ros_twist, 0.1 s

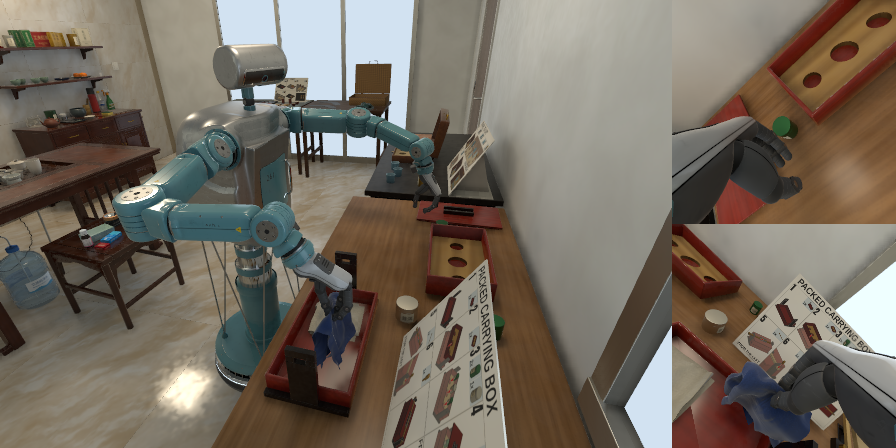R 499 -520 180, -1 0 -100, 100 0 -1, 0, tips 13 37 125, 17 52 126, 3 52 126. L 638 197 97, -41 -2 -91, -91 -4 41, 26, tips 15 -26 124, 21 -68 125, 4 -68 125. Base. Camera 661 -1033 664, -25 85 -47, 96 27 -3

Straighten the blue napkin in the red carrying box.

right_twist: {linear: {x: 0.133, y: 0.004, z: 0.039}, angular: {x: -0.01, y: -0.02, z: -0.01}}
right_gripper: {position: 0.000}
right_thumb: {thumb_x: 0.000, thumb_y: 0.000, thumb_z: 0.000}
right_index: {index_x: 0.000, index_y: 0.000, index_z: 0.000}
right_middle: {middle_x: 0.000, middle_y: 0.000, middle_z: 0.000}
left_twist: {linear: {x: 0.000, y: 0.000, z: 0.000}, angular: {x: 0.00, y: 0.00, z: 0.00}}
left_gripper: {position: 0.026}
left_thumb: {thumb_x: 0.000, thumb_y: 0.000, thumb_z: 0.000}
left_index: {index_x: 0.000, index_y: 0.000, index_z: 0.000}
left_middle: {middle_x: 0.000, middle_y: 0.000, middle_z: 0.000}
cmd_vel: {linear: {x: 0.000, y: 0.000}, angular: {z: 0.00}}
